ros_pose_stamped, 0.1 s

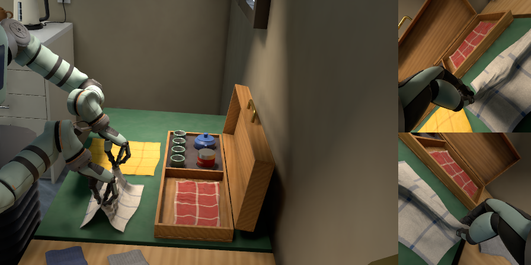R 434 -178 857, -1 0 -100, 100 -2 -1, 0, tips 11 34 103, 18 42 105, 3 49 103. L 436 28 858, 0 0 -100, -100 3 0, 0, tips 13 -33 104, 18 -41 105, 4 -47 102. Base. Camera 630 -1145 1483, 3 92 -40, 100 0 8
right_pose: {position: {x: 0.4345, y: -0.1777, z: 0.8570}, orientation: {x: -0.714, y: -0.700, z: 0.003, w: 0.001}}
right_gripper: {position: 0.0000}
right_thumb: {thumb_x: 0.0107, thumb_y: 0.0337, thumb_z: 0.1028}
right_index: {index_x: 0.0178, index_y: 0.0422, index_z: 0.1054}
right_middle: {middle_x: 0.0034, middle_y: 0.0487, middle_z: 0.1032}
left_pose: {position: {x: 0.4359, y: 0.0276, z: 0.8580}, orientation: {x: -0.697, y: 0.717, z: 0.001, w: 0.000}}
left_gripper: {position: 0.0000}
left_thumb: {thumb_x: 0.0125, thumb_y: -0.0328, thumb_z: 0.1036}
left_index: {index_x: 0.0183, index_y: -0.0409, index_z: 0.1051}
left_middle: {middle_x: 0.0037, middle_y: -0.0472, middle_z: 0.1024}
base: {forward: 0.0000, left: 0.0000, turn_left: 0.000}

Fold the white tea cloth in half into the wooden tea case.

right_pose: {position: {x: 0.4502, y: -0.1757, z: 0.8753}, orientation: {x: -0.714, y: -0.700, z: 0.003, w: 0.001}}
right_gripper: {position: 0.0001}
right_thumb: {thumb_x: 0.0157, thumb_y: 0.0565, thumb_z: 0.0918}
right_index: {index_x: 0.0157, index_y: 0.0237, index_z: 0.0961}
right_middle: {middle_x: 0.0036, middle_y: 0.0444, middle_z: 0.1013}
left_pose: {position: {x: 0.4519, y: 0.0306, z: 0.8754}, orientation: {x: -0.701, y: 0.714, z: 0.002, w: 0.000}}
left_thumb: {thumb_x: 0.0156, thumb_y: -0.0577, thumb_z: 0.0916}
left_index: {index_x: 0.0148, index_y: -0.0208, index_z: 0.0947}
left_middle: {middle_x: 0.0037, middle_y: -0.0466, middle_z: 0.1022}
base: {forward: -0.0001, left: 0.0000, turn_left: 0.000}
